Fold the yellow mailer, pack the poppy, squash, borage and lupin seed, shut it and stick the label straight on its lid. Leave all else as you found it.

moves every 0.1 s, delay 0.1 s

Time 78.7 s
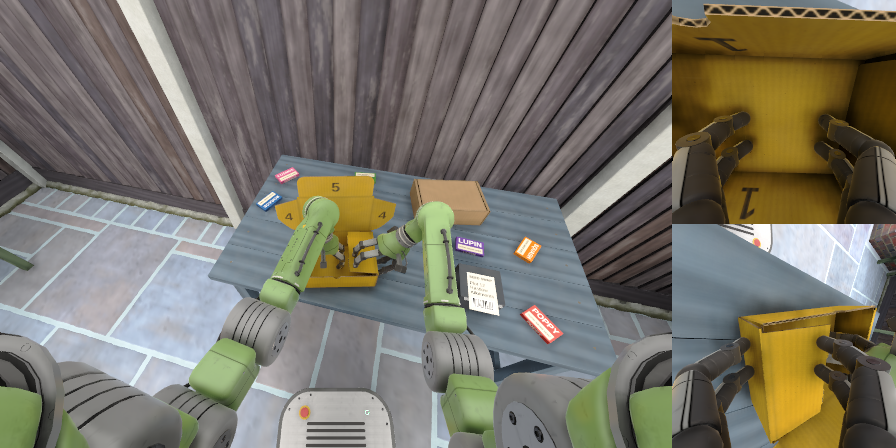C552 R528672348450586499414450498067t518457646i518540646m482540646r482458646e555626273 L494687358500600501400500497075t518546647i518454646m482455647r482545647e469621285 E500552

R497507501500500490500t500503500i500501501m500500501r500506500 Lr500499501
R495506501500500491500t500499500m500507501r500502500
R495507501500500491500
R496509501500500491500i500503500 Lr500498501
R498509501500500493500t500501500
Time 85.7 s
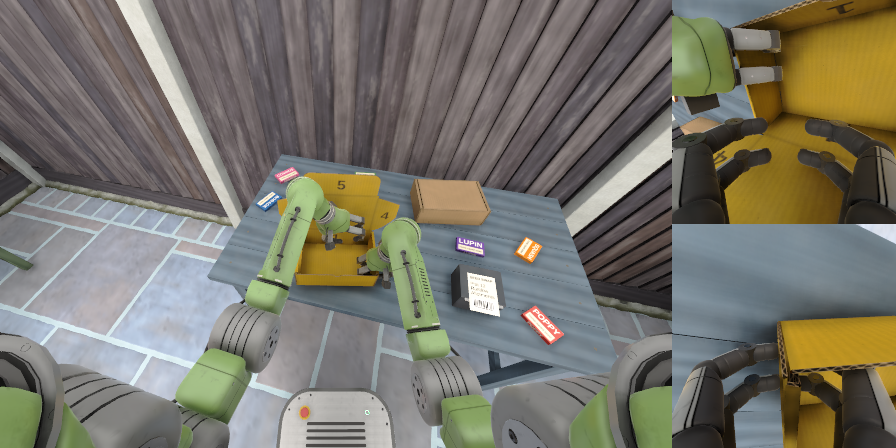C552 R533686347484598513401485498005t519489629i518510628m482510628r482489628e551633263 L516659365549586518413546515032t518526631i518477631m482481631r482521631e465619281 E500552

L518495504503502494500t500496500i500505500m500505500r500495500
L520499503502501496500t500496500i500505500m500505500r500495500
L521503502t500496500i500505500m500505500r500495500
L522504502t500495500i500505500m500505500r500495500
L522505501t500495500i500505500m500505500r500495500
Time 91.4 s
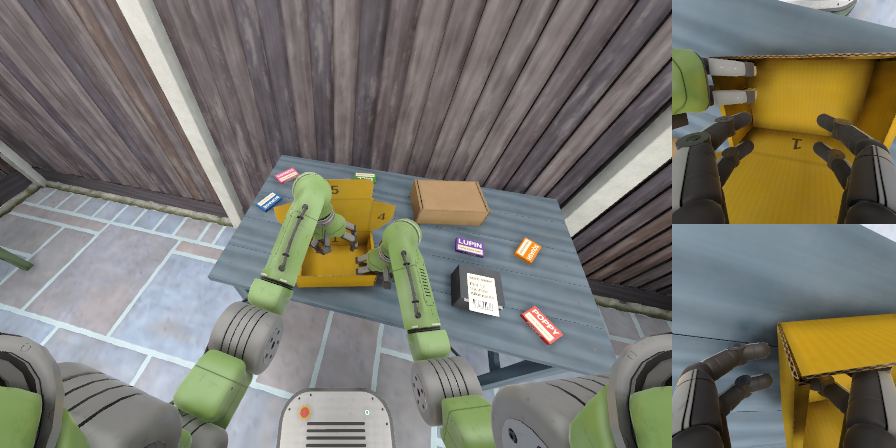C552 R533687348484598513401484498027t519479631i518521631m482521630r482479630e551633263 L501663357519598507402519500072t518544647i518455646m482455646r482545646e466616280 E500552

R499488502489499504500t500498500i500502500m500503500r500497500e499494526 L478525493494499515500t500502499i500499500e504502505
R499479502490499502500t500494501i500506500m500506501r500493501e499488525 L485531496496500512500
R499472501494499499500t500494501i500505500m500506501e498484517 L490533498498500509500t500501500
R499467499497500497500t500495500i500505500m500505500r500495500e498486510 L494533497499500505500
R499466498499500497500 L498527497
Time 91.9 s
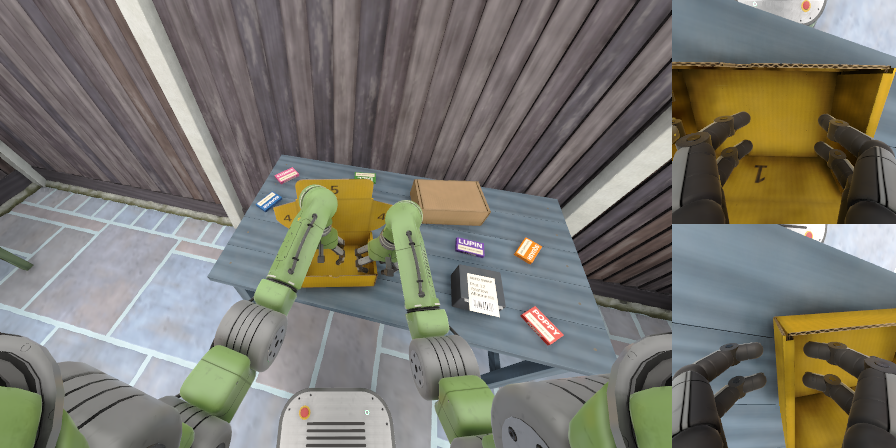C552 R533676348483599500401483499042t519470631i518529631m482529631r482471631e550628271 L493679354500600500400500499075t518545647i518454647m482454647r482545646e468619281 E500552

R499472498500500497500 L499521498
R501477499500502498500 L500514499
R506468503502516498500 L500513499
R511455506505531498500 L501514497
R513447507507539497500 L500515496
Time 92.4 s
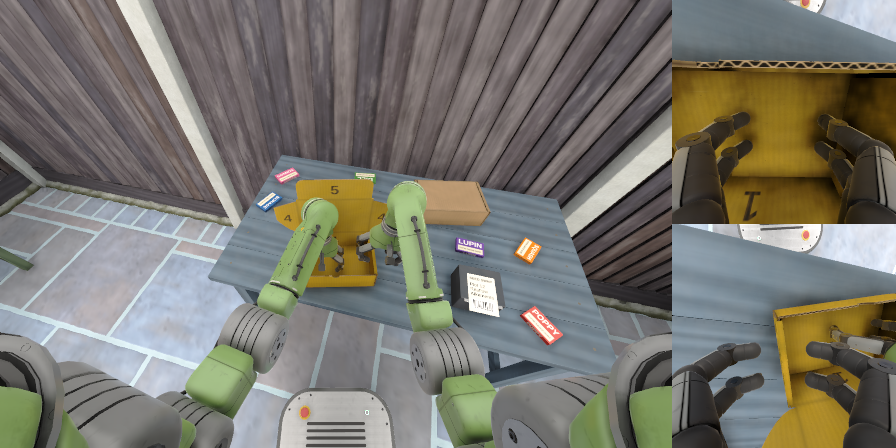C552 R535659349488599507403487520044t519470631i518530631m482530630r482470631e550621272 L493688354500600500400500499074t518545647i518455646m482455646r482546646e468622281 E500552

R512447507506540498500 L499515495
R509449510503540502500 L499516495
R506451514500538507500e501471516
R501454518497536513500e503472522 Li500499501e500508498
R496456520494534518500e506471526 Lr500498501e499510497
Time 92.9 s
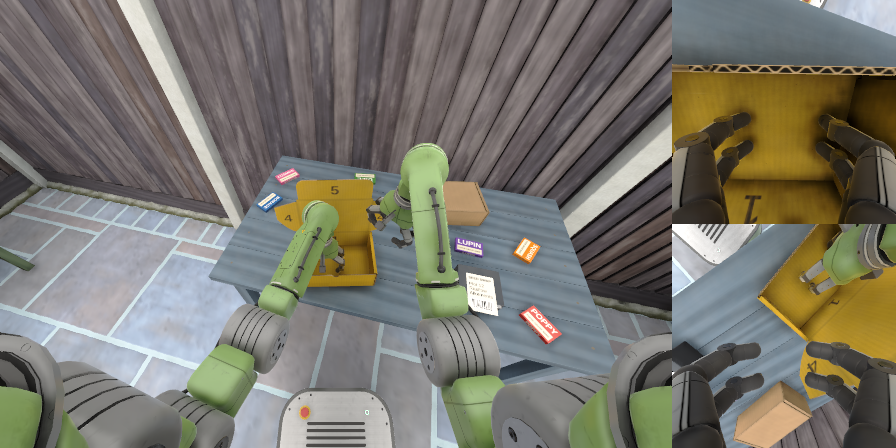C552 R539633356489598517439480576044t519470631i518530631m482530630r482470631e551607278 L494689356500600502400500499074t518546646i518455646m482455646r482547646e468623283 E500552

R492458521492532522500 Li500499502m500498501
R489459523493530524500e509470522 Li500498502e499506498
R484466526495526521500
R479474530497521515500 Lm500497501r500497502
R476484532499514507500
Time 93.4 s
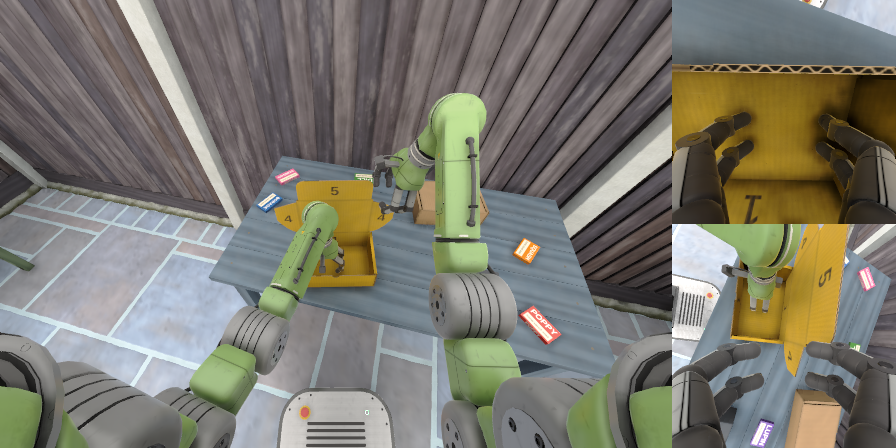C552 R531615368464591518491477597044t519470631i518530631m482530630r482470631e553594290 L494689356501600502400501499074t518546646i518456646m482456647r482547646e467625283 E500552

R474492531501509502500 Li500497502r500496502
R478498525502505499500 Lt501499500m500496500
R484501517502502498500 Li500497502
R492501509 Li500497502
Lr500496501
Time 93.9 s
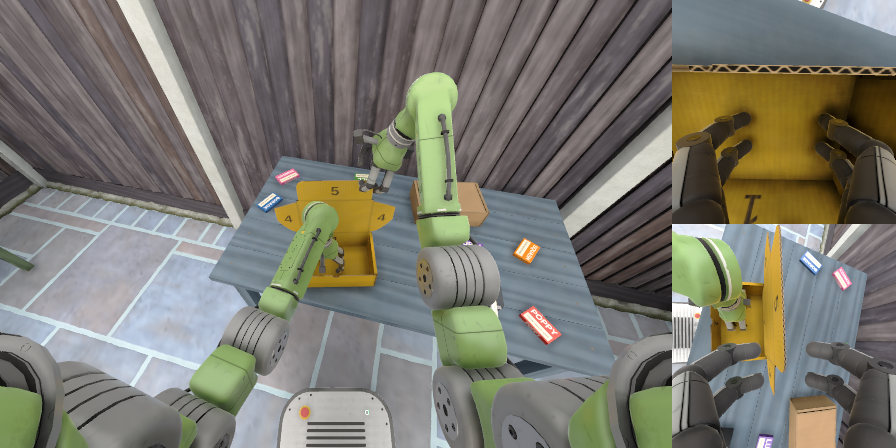C552 R522612379465591522499476597044t519470631i518530631m482530630r482470631e549591298 L494689355501600502400501499074t519545647i518455646m482453647r482547646e468625282 E500552

Lt499500500m500501500
Li500496502m500502500
Lr500495502
R500501501
hold
Li500496502
Lr500495501
Li500495502
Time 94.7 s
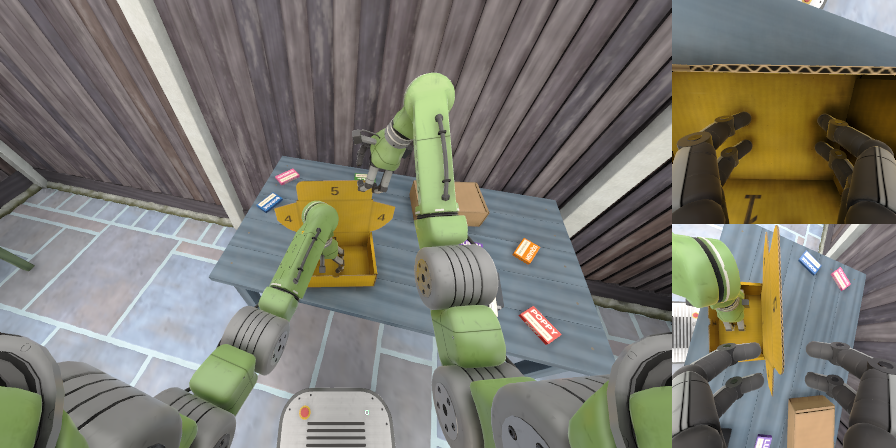C552 R522612379465591523499475597044t519470631i518530631m482530630r482470631e549592298 L494689356501600502400501499074t518545647i518455647m482454647r482546647e468625282 E500552

Lr500494501
hold
R500506501t500502500i500498500m500498500r500502500 Li500495501
R500515501
R499522501i500499500m500499500r500501500
R499524501t500504499i500495498m500495499r500505499
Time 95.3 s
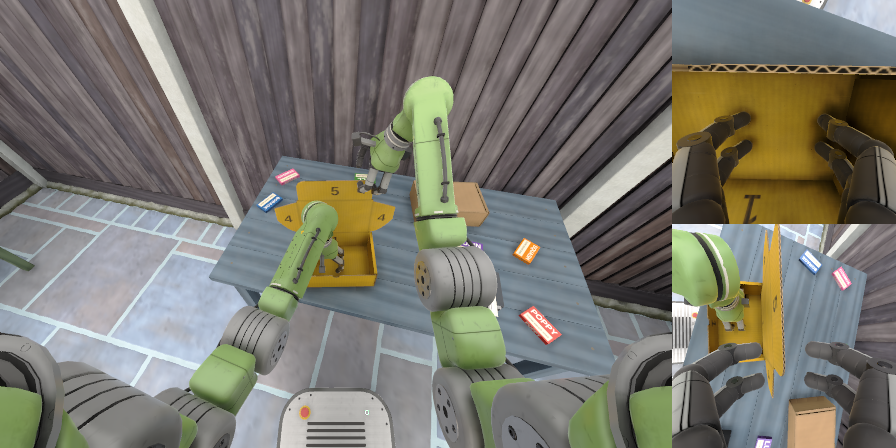C552 R522616379465591523499476597041t519472631i518528631m482529630r482471631e549595297 L494689356501600501400501499074t518545647i518454647m482454647r482546646e468625282 E500552

R499523502500499500500t500502500i500497500m500498500r500502500
R499525502t500502499i500496499m500496499r500504499e500516498
R500519501t500505498i500491497m500491497r500509497e500516498 Le500503498
R500511499501500500500t500503500i500496500m500496500r500504500e500512498
R500502498t500503501i500496501m500496501r500504501e500505496
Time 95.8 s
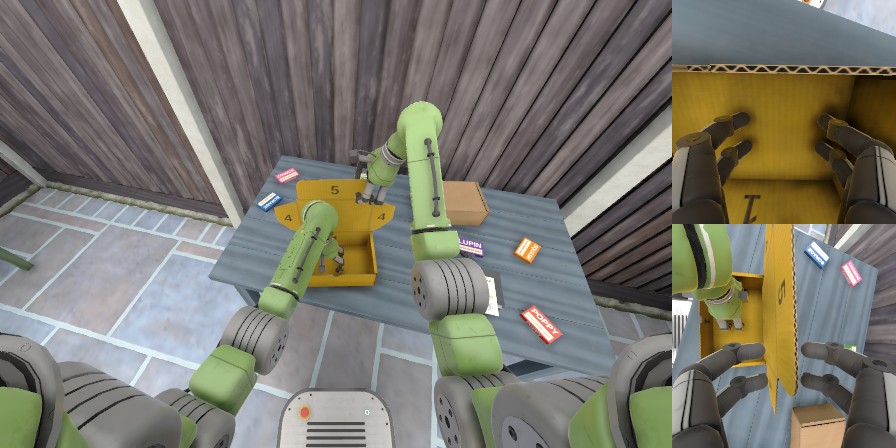C552 R522626379465591522498475597029t519477629i518521629m482522629r482478629e549601295 L494688355500600501400500499074t518545647i518454646m482454647r482546646e468624282 E500552

R500501498501500500500t500502501m500498502r500502502e500503495
R500499498502500500500t500503501i500496501m500496501r500504501
R500501498t500503500i500496500m500496500r500504500
R500501498501500500500t500504500i500495500m500495500r500505500
R500501498501500500500t500504500i500495500m500495500r500504500 Li500495502
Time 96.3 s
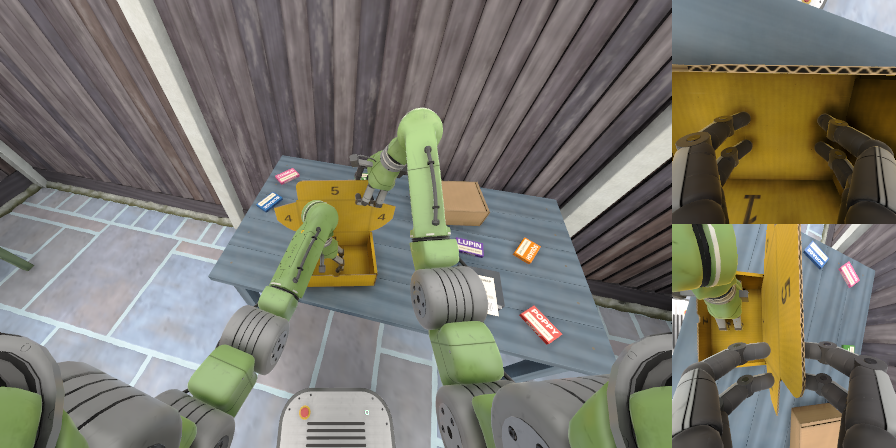C552 R522626378465590525498473596021t519480631i518517630m482517630r482483630e549603293 L494688356500600502400501499074t518545647i518454646m482454647r482546646e468624282 E500552

R501500498502500500500t500504500i500495500m500495500r500505500
R501500499502500500500t500504500i500495500m500496500r500504500
R500501499t500504500i500497500
R500501500t500504500r500502500
Rt500500499i500497499m500498499r500502499
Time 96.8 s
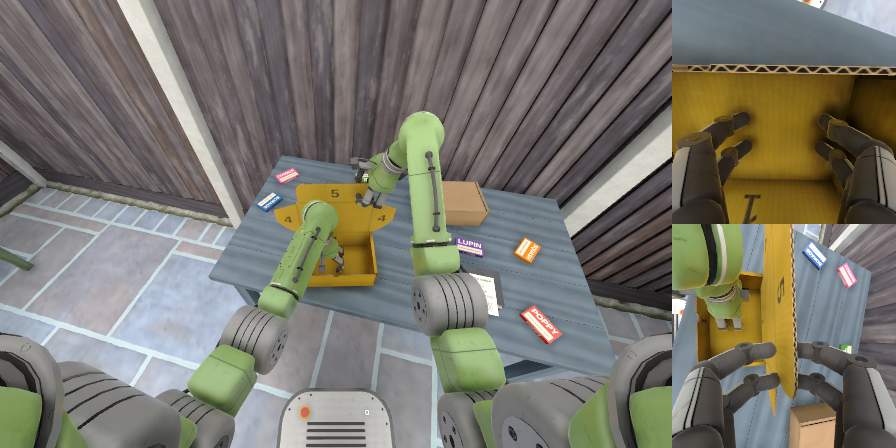C552 R522626377465590528498470595009t519487631i518512631m482512630r482488630e549604291 L494688356501600502400501499074t518545647i518455647m482454647r482546646e468624282 E500552

Rt500502497i500493495m500493496r500507496 Lr500494501
Rt500505496i500488493m500489494r500511494
R500501500t500508495i500486491m500487492r500514491
R500500499501500500500t500509494i500483488m500485490r500519487
R500501501507499500500t500507496i500484488m500486490
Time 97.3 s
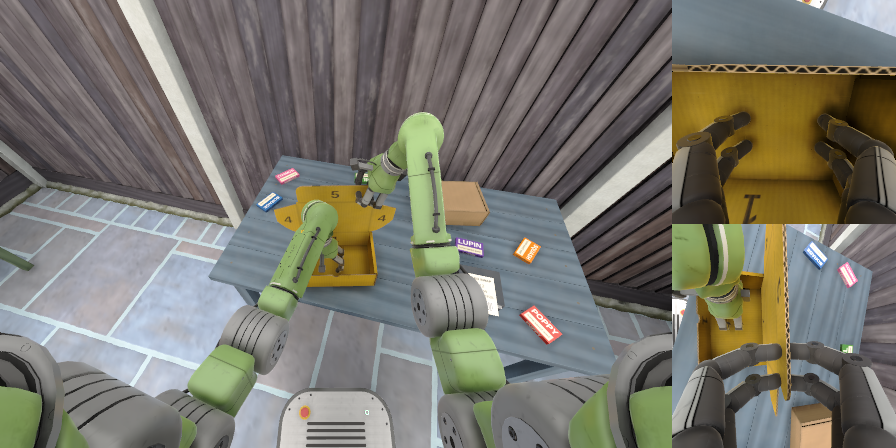C552 R522627376465590528499470595000t519492627i518507628m482506627r482490629e549605291 L494688355501600501400501499074t518545647i518454647m482454647r482546646e468624282 E500552

R500501504517499500500r500519487
R500502506525500501500
R500502506528500501500 Li500494501
R500503508526499500500
R500503511523499500500i500483488
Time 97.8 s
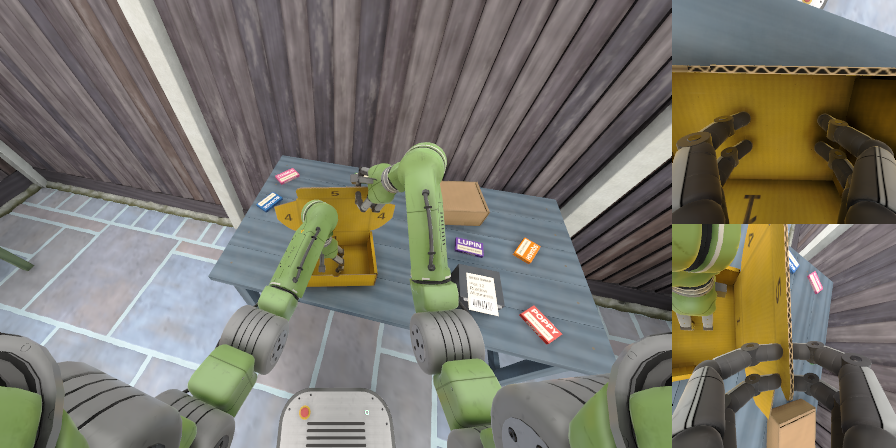C552 R522627379465573558499438578000t519492627i518507629m482505627r482489629e550620277 L494688356501600502400501499074t518545647i518454647m482454647r482546646e468624283 E500552

R500504513521499500500
R500504514520499500500
R500506515519499500500 Li500495501r500494502
R500508518517499500500 Lt500501500
R500510520515499499500
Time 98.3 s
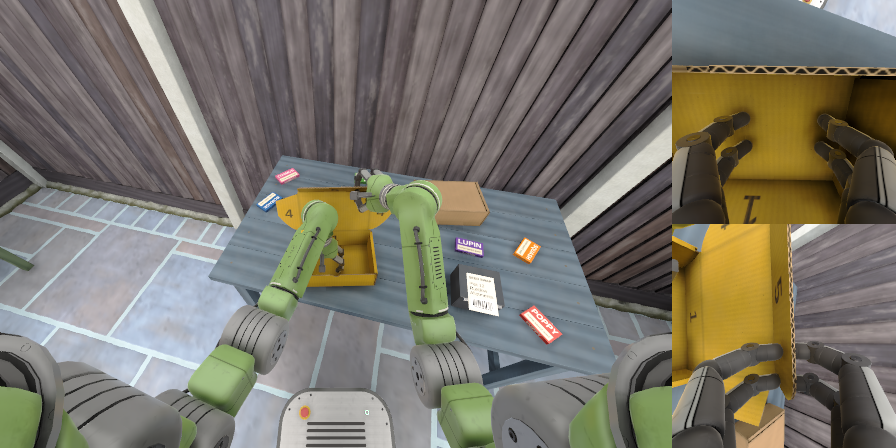C552 R521629386464551578500416555000t519492627i518508629m482505628r482488629e551630269 L494688356501600502400501498075t518545647i518454646m482454647r482545647e468624283 E500552

R500511521514499499500
R500516516515499500500i500482487 Lr500495501
R500524509518499500500
R501526502516500499500
R501524499509500499500
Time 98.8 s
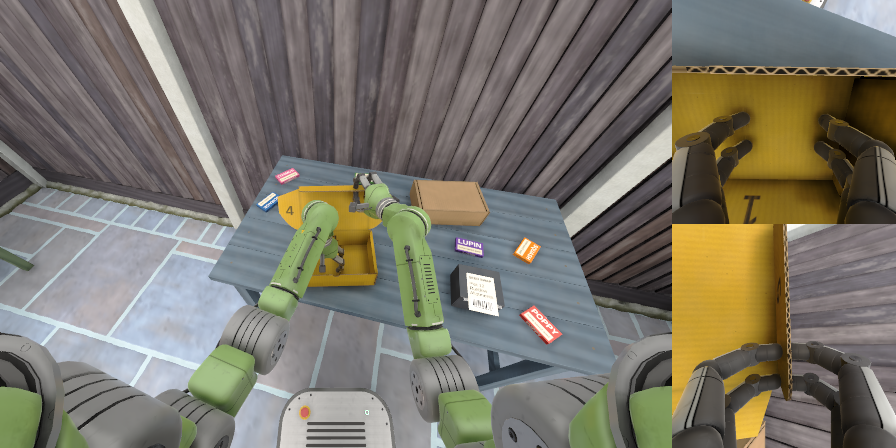C552 R521637392464529589500405531000t519492627i518506628m482506628r482491629e552637263 L494688356500600502400500498076t518546647i518454646m482454647r482545647e468624283 E500552

R501519498
hold
R501505495495500500500i500484488m500484489r500516488 Li500496502r500496501
R500492488488500501500
R501485484483500501500t500504498i500491495m500491495r500509495 Li500497502
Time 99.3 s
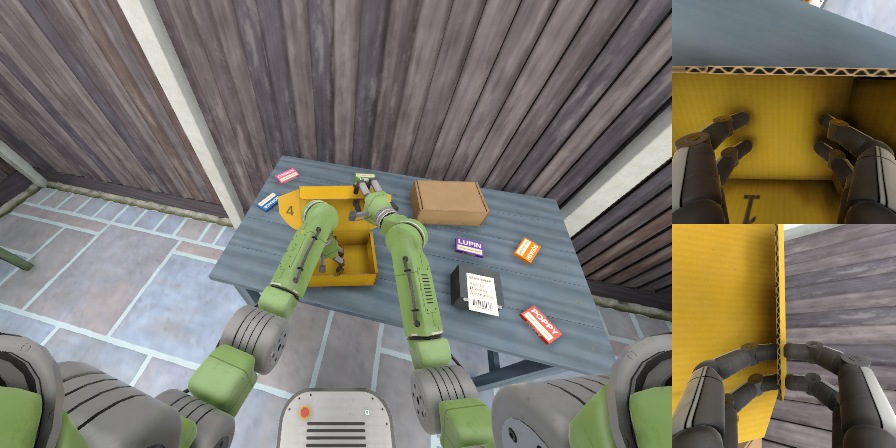C552 R521636390464531588499406533000t519492627i518506629m482507628r482492629e552637261 L494688356501600502400501498076t518546647i518454646m482454647r482545646e468624282 E500552

R501487485483500500500t500499500i500499500m500499500r500501500
R501490488484500500500i500501500m500501500r500499500
R501491490484500500500t500498500i500502500m500502500r500499500 L499516495498501501500
R501493492487500500500t500499500i500500499m500501500r500501500
R500497494492500499500t500499500i500500499m500501500r500500499
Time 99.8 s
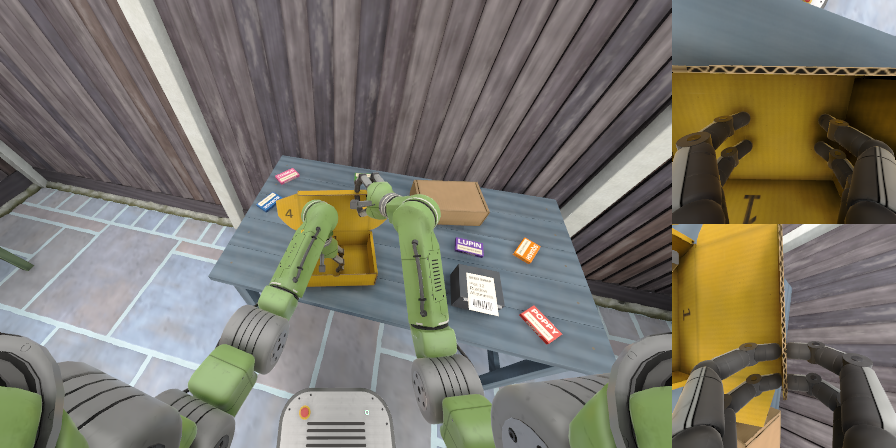C552 R522630383464552577499417556003t519490627i518509629m482508628r482490630e551631266 L494688356501600501400501498075t518546647i518454647m482454647r482545646e468624283 E500552

R500500495495500500500t500495501i500506500m500506501r500494500
R500501496497500500500t500493502i500511501m500508502r500490500
R500500497497500500500t500495501i500509501m500506501r500493500 Lr500496502
R500500497497500500500t500494501i500508501m500508501r500493500
R500495492t500496501i500503501m500505501r500497501 Li500497501
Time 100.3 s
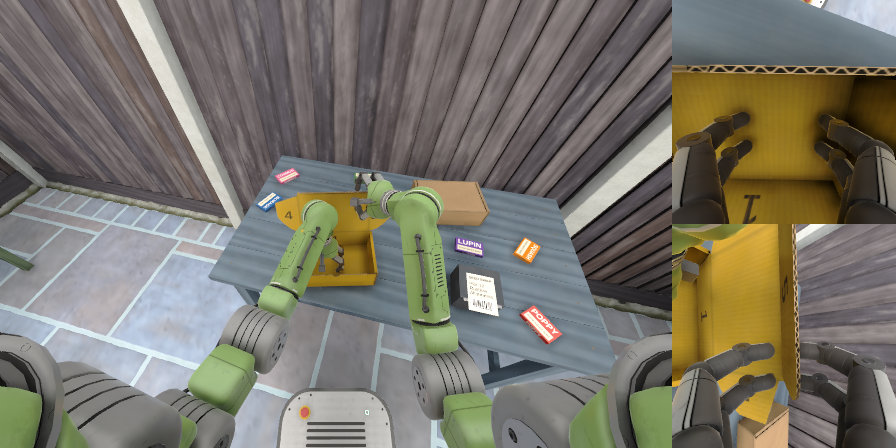C552 R522630380464557574499421561019t519483629i518518630m482516629r482482630e551629266 L494688356501600501400501498075t518546647i518454647m482454647r482545647e468624283 E500552

R500486483t500491502i500507501m500510501r500492501
R500479477t500489503i500510501m500512501r500489501
R500479475
R500483479r500494500
R500487485i500503500
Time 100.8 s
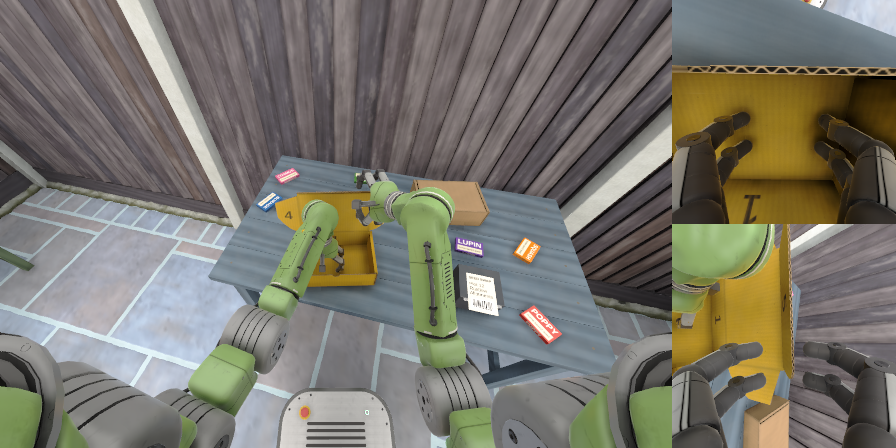C552 R522621369465557574499421561042t519471632i518528631m482529631r482471631e552628260 L494688356500600502400500498075t518546647i518454646m482454647r482545647e468624283 E500552

R508496489496497494500t500501499i500496500m500496500r500505500 Lr500497501
R522505488492491483500m500495500r500505500
R532513486488487474500
R536515485487486471500t500502499i500499500m500499500r500501500
R536516486487486472500t500505498i500496498m500496498r500504498e501489515
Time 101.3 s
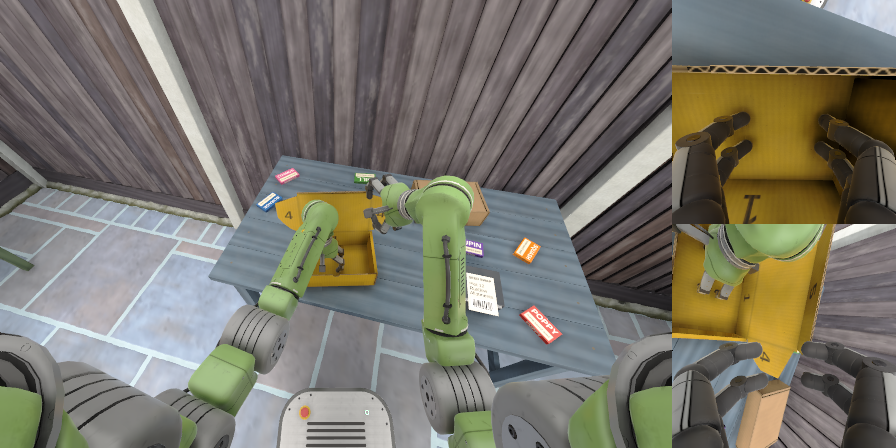C552 R533624361475576560467435568037t519472631i518525631m482525631r482475631e552623263 L494688356500600501400500498075t518546647i518454646m482454647r482546647e468624283 E500552

R535517487488486473500t500502500i500500499m500499500r500501500
R532520492491483478500t500501499i500497499m500497499r500503499
R529525499494480485500t500500501i500502501m500501501r500499501
R527532507498476494500
R524537514501472502500i500502501
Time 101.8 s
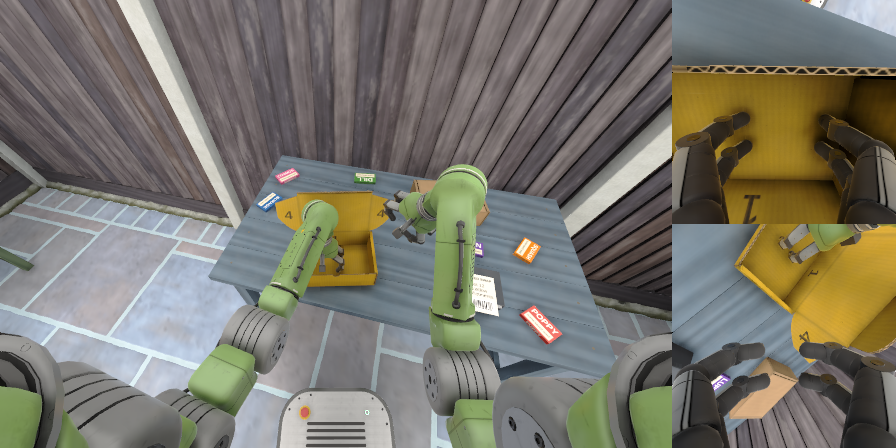C552 R550636358484588544428459556034t519475631i518524630m482524630r482476630e555623267 L494688356500600502400500498075t518546647i518454646m482454647r482545647e468624283 E500552

R521540519504470508500r500499500
R520542522505469511500
R518540522505471511500
R516535520504474510500
R512528515503479508500
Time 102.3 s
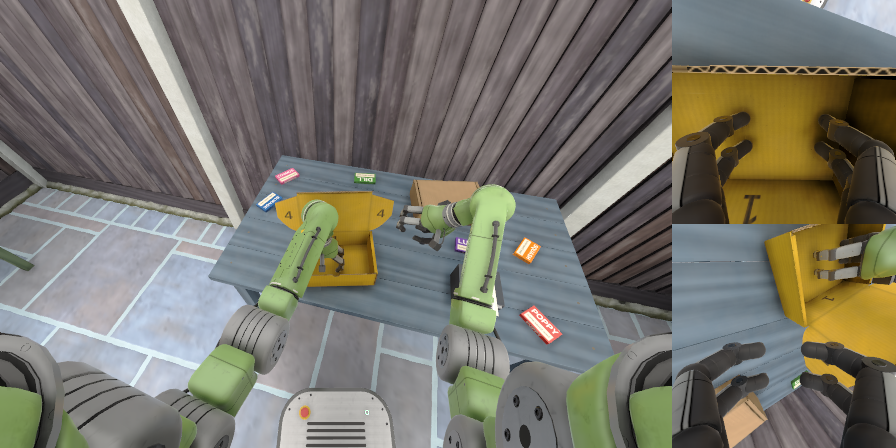C552 R559655367449580532418443511034t519475631i518525631m482524631r482475631e565626278 L493688356500600502400500498075t518546647i518454646m482454647r482546646e467624282 E500552

R508519511503486506500 Li500497502
R504511506502492503500
R501504503
hold
R499500501
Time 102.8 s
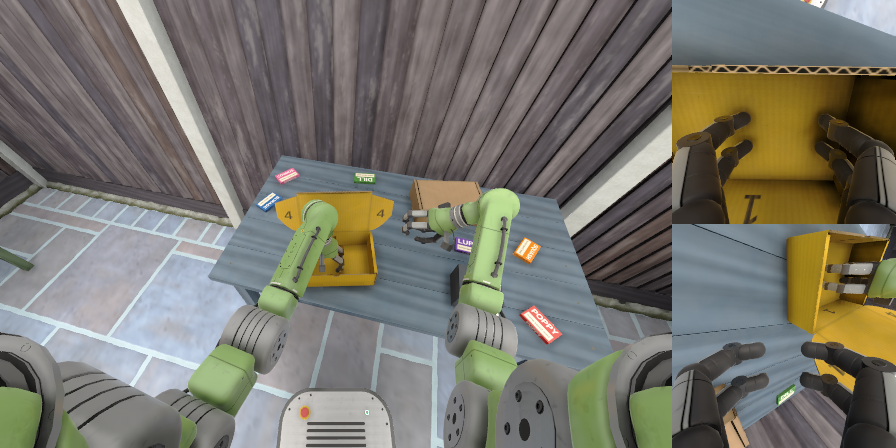C552 R561660370440576526421438498034t519475631i518525631m482524631r482475631e569625284 L493688356501600501400501498075t518546647i518455647m482454647r482546647e467624282 E500552

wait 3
R499500500
hold
Lr500496501
hold
hold
R499501524502501501500 Li500496501
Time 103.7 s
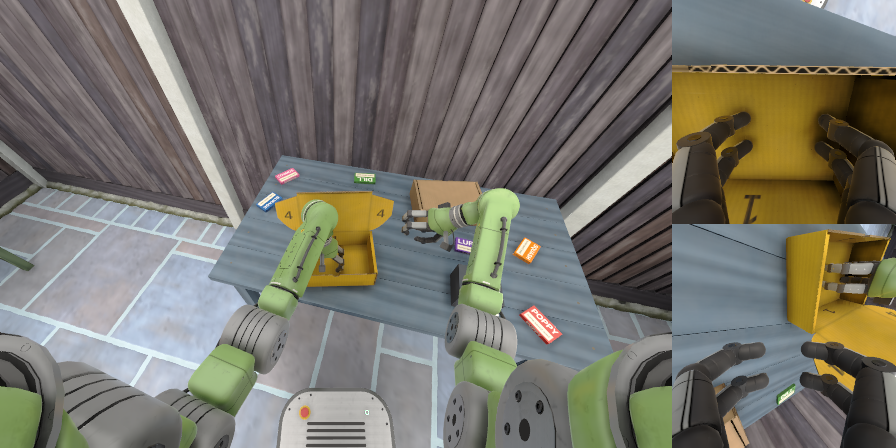C552 R561660370440576526421439498034t519475631i518525631m482524631r482475631e569625283 L493688356501600501400501498075t518546647i518455647m482454647r482546646e467624283 E500552

R498501546503502502500
R496501557504503502500
R492501552504503502500
R479501535502502502500
R466500518500500503500
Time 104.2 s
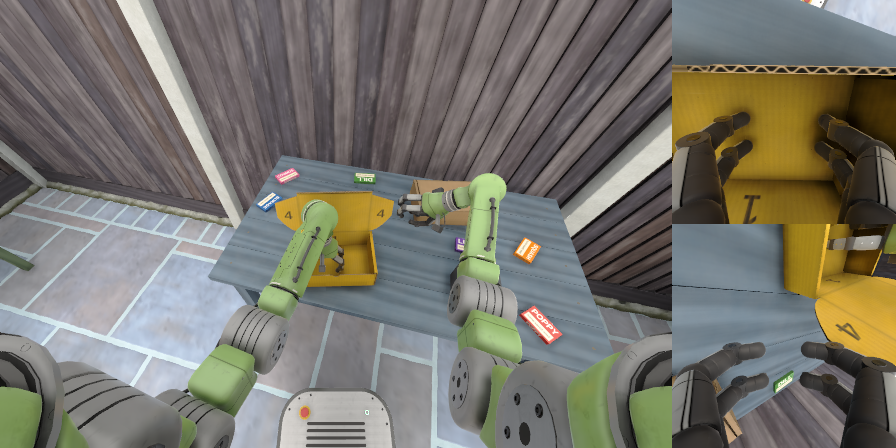C552 R558661391438572532424436498034t519475631i518525631m482524631r482475631e571617300 L493688355501600501400501498075t518546647i518454646m482454647r482546646e467624282 E500552

R463500504498499502500
R468499497498498502500
R481500488497497502500
R493501481495495503500
R499500477494494504500 Lr500496502
